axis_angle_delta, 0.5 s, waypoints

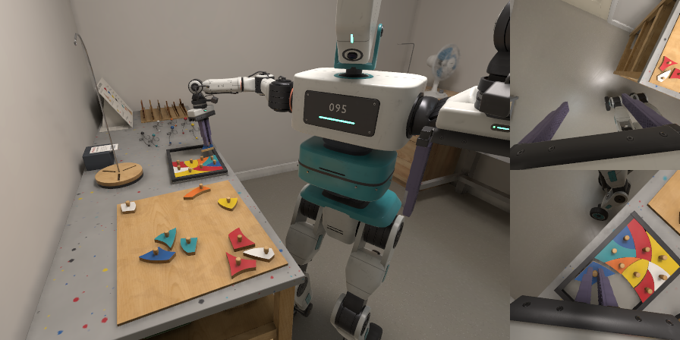R 29 -670 82, -1 14 -99, 100 10 0, 12. L 409 317 312, 0 0 -100, 0 -100 0, 128. Base. Camera 850 295 573, -69 -57 -46, -63 78 -2

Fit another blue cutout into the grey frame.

right position: 0.1 0.0 -0.4; rotation: 0.69 0.63 0.36 0.1; gripper: 0.0
left position: 0.0 0.0 -0.1
base: 0.0 0.0 0.0
